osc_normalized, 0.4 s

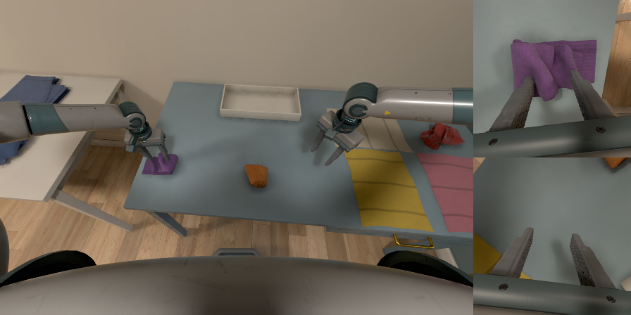R 503 -312 988, 1 0 -100, 84 55 1, 60. L 561 339 874, 0 0 -100, -9 100 0, 59. Base. Head 0 58. Camera 125 0 1582, 53 0 -85, 0 -100 0

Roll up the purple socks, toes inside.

[0.000, 0.000, 0.000, 0.000, 0.000, 0.000, 0.06, -0.017, -0.150, 0.062, 0.137, 0.002, -0.078, 0.03, 0.000, 0.000, 0.000, 0.000, 0.000]
